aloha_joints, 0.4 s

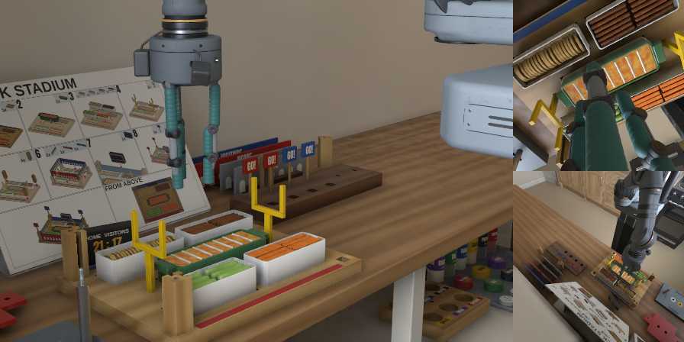R joints -4 -40 41 102 -11 42 17, 492 278 157, 0 0 -100, 26 -96 0, 40. Torso joints 911. Base. Camera -331 960 456, 68 -68 -27, -71 -71 0
[-0.074, -0.692, 0.724, 1.786, -0.183, 0.733, 0.304, 0.31, 0.911, 0.000, 0.000, 0.000]

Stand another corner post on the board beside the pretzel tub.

[0.031, -0.584, 0.785, 1.646, -0.218, 0.828, -0.165, 0.31, 0.911, 0.000, 0.000, 0.000]
